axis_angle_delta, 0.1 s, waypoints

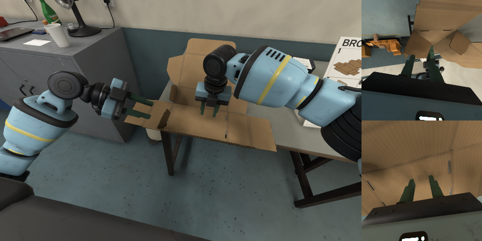R 601 -20 831, 6 0 -100, -5 -100 0, 36. L 503 182 902, 23 -84 -50, 94 7 33, 35. Base. Head 11 49. Camera 218 16 1211, 64 13 -76, 20 -98 0

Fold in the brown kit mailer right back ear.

right position: -0.3 -2.9 1.0; rotation: -0.22 -0.18 0.96 0.4; gripper: 0.0
left position: 3.2 -2.1 2.9; rotation: 0.89 0.46 0.00 10.9; gripper: 7.5
base: 0.0 0.0 0.0
head: -0.4 -0.2
